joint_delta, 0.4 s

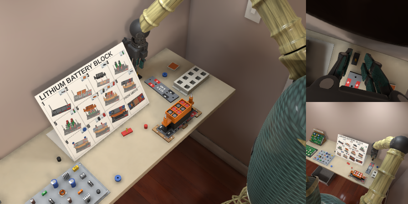R joints 133 22 9 98 -47 -33 46, 808 -339 915, 16 -6 -99, -31 -95 1, 36. Torso joints 643. Camera 238 683 1964, 28 -60 -75, -91 -42 0

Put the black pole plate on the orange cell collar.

R478494494499490523525500
